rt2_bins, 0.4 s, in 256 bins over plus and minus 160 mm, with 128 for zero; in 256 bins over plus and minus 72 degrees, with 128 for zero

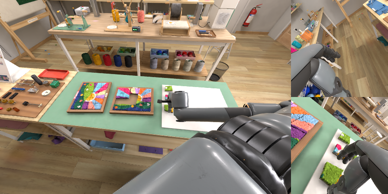R 387 -388 49, 0 0 -100, 74 -67 0, 68, tips 16 4 124, 27 89 125, 6 89 125, -13 41 66. L 483 477 309, 0 1 -100, -39 -92 0, 96, tips 17 13 122, 29 -106 123, 6 -107 125, -18 -107 121. Base. Head -31 50. Camera 116 -40 631, 54 -33 -77, -52 -85 0

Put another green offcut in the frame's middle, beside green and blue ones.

0 128 130 115 128 129 129 94 128 132 128 128 127 128 128 127 128 128 127 128 128 128 128 128 128 128 0 128 128 128 128 128 128 128 128 128 128 128 128 128 128 128 128 128
